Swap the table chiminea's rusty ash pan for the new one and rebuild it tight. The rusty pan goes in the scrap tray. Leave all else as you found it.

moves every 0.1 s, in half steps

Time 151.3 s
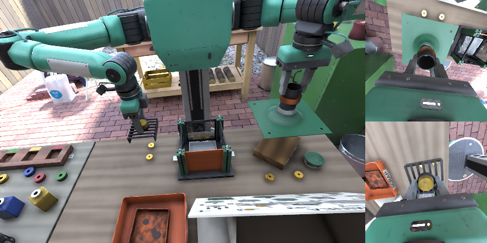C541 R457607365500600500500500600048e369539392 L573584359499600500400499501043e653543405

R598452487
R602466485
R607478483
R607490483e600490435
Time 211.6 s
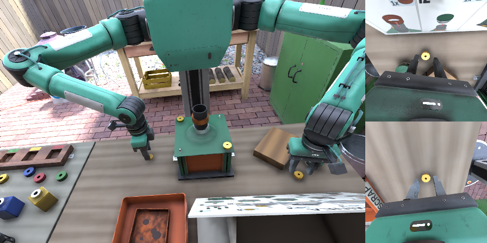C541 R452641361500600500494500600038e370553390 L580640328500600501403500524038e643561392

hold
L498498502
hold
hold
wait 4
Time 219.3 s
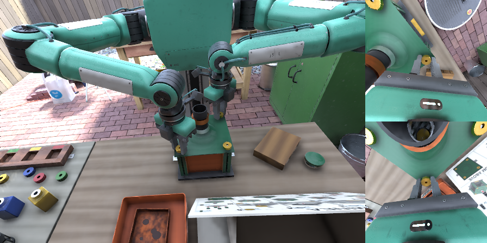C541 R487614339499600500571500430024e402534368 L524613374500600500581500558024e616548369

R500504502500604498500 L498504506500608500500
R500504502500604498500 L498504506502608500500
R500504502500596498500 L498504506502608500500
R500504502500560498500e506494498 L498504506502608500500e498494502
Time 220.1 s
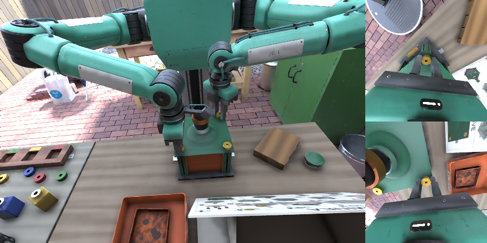C541 R487614339500600500494500400024e403531368 L523613374500600499553499415024e615546369

R500504502500502500500 L500504504502602500500
L500504504502564500500
hold
hold
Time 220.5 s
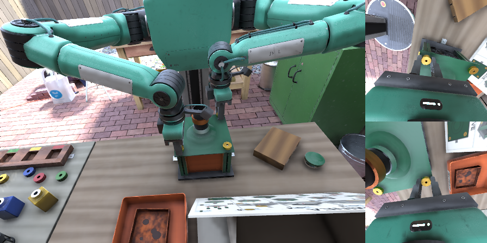C541 R487614339500600500493500400024e403532368 L523613374500600499508499400024e615545369

hold
R500502502500484500510 L500502504500486500510
R500500502500464500508 L500500504500466500508
R500498502500434500500 L500500504502434500500
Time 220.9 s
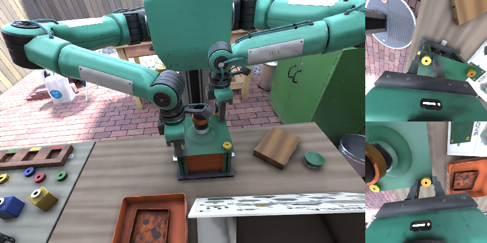C541 R487614339500600500507500400033e403532368 L523613374500600499520499402032e615545369

R500496504500406500500 L500496504502406500500e498498500
R500496504500394500500 L500498502500394498500
R500498502498394500500 L500498502498392498500
R500500502498392500500 L500500502500392500500
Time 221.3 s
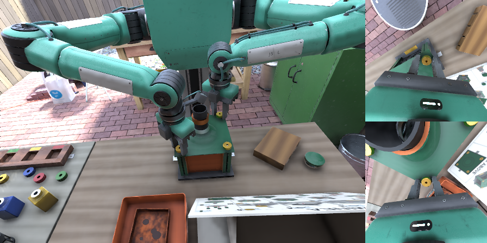C541 R487614339500600500573500432032e402534368 L523613375500600500582500443032e615546369

R500498502500392500500 L500498502500394500500e502504502
R500498502500394500500e500510500 L500498502500394500500
R500498502500392500500 L500498502498392500500
R500496502500392500500 L500498502498392498500
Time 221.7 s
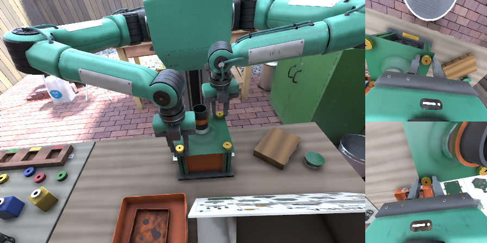C541 R487613339500600500600500507032e402536368 L523613374500600500598500521032e615546369

R500502502500392500500e500512498 L500502504500392498500
R500500500498392500500 L500498502500392500500
R500500502498392500500 L500498502500392500500
R500498504500392500500e498508500 L500500502500392500500
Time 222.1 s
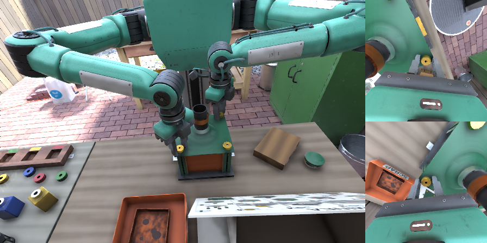C541 R487614339500600499562500578032e401538368 L523613375500600500551500586032e616548369

R500498502500392500500 L500500502500392500500
R500498502500392500500 L500498502500392500500e500504500
R500500502500392500500 L500498502500392498500
R500498502500392500500e504502498 L500500502500392498500
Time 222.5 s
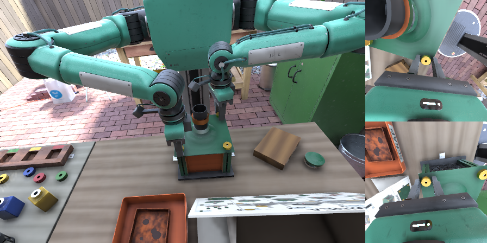C541 R487614339500600500485500599032e401539368 L524613375500600500472500596032e616549369

R500498502500392500500 L500500502500392500500
R500498502498392500500 L500498502498392500500e500502500
R500500504500392500500 L500498502498392500500
R500498502500392500500e502504498 L498498504500392500500
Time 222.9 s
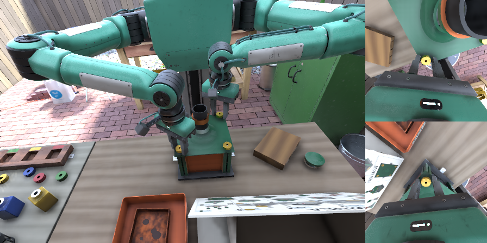C541 R487614339500600500418500557032e401540368 L523613375500600500411500546032e616550369

R500498502500392500500 L500500502500392500500
R500500502498394500500 L500500502500394500500
R500500502498392500500 L500500502500392500500
R500498502500392502500e504502498 L500498502500392500500e500506502
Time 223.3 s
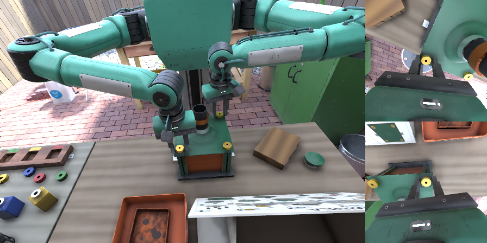C541 R487614339501600500402501479032e400541368 L523613375500600500406500466032e616552369

R500498502500392502500 L500498502500392500500
R500498502500392500500 L500498502500392500500
R500498502500398500500 L500498502500398498500
R500498502498438500500 L500498502500438498500e498502500
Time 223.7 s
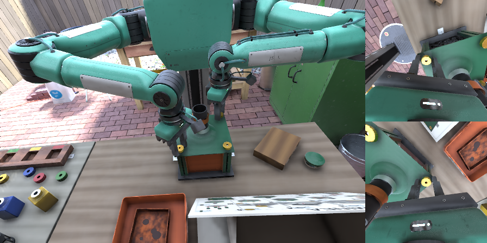C541 R487614339500600501448500415032e400542368 L524613375500600500460500409032e616554369

hold
R500498502500498500500
R500500502 L500500502498500500500
hold
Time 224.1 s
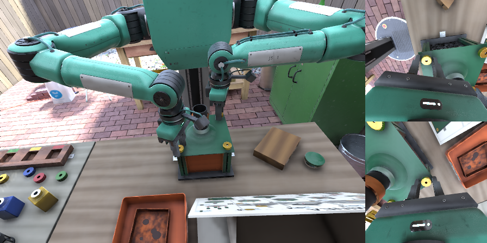C541 R487614339500600500456500410032e401541368 L523613375500600500468500405032e616554369

hold
R500498504500516500468 L500498504500516500468
R500498504500536500500 L500498504500536500500
R500498502500566500500 L500500504500566500500
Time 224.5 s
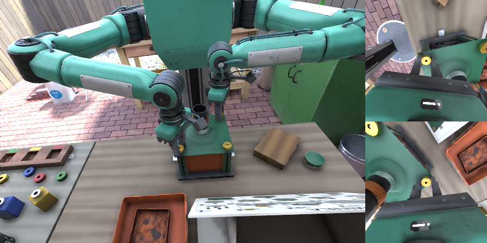C541 R487614339500600500444500417025e400541368 L523613374500600500456500410024e616553369

R500498502500592500500 L500500504500594500500
R500498502500604500500 L500500502502606500500e502492500
R500498502500608500500 L500500502502608500500
R500498502500608500500 L500500502500608500500
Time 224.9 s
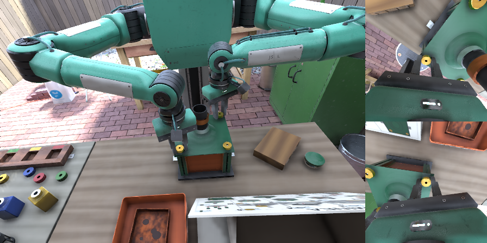C541 R487614339500600500405500468025e401541368 L524613375500600500410500456024e616552369

R500498502500608500500e502496500 L500500502502608500500
R500498502500610500500 L498500502502608500500e500492498
R500498502500608500500 L498500502500606500500
R500498502500608498500 L498500502500610500500
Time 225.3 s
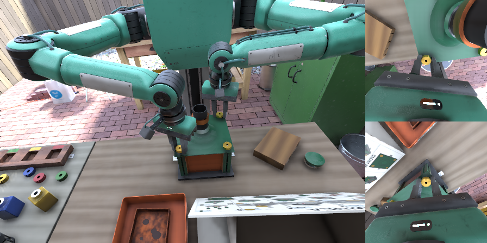C541 R487614339500600500417500556025e401540368 L524613375500600500410500544024e616550369

R500498502500608498500 L498500502502610500500e500488498
R500498502500608500500 L498500502502608500500
R500498502500608500500 L498500504500608502500
R500498502500608500500e504494498 L498500504500608502500
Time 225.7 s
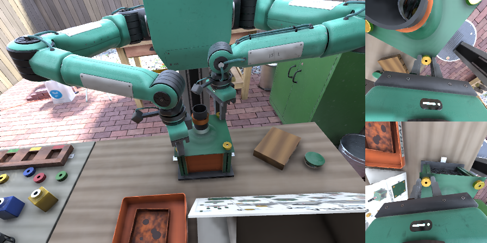C541 R487614339500600500485500599025e401540368 L524613374500600500472500596024e616548369

R500498502500608500500 L498500504502608502500
R500498502500608498500 L498500504502608500500
R500498502500608498500 L498500504502608500500e498494498
R500498502500608500500 L498500504502608500500
